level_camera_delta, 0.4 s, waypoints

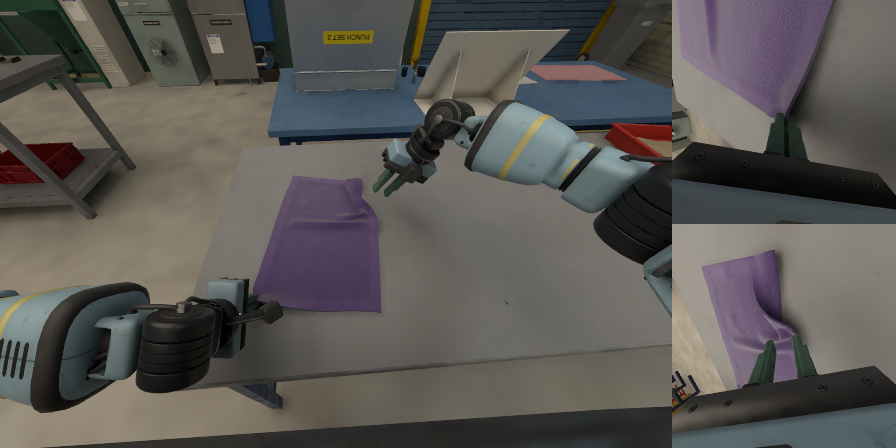R 117 390 468, -46 88 10, 89 46 6, 24. L -169 458 205, 4 80 60, -4 60 -80, 3. Base. Head -3 48. Camera 480, 0 74 67, 100 0 0

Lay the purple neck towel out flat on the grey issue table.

R446486521532509459519 L500500500500500500501
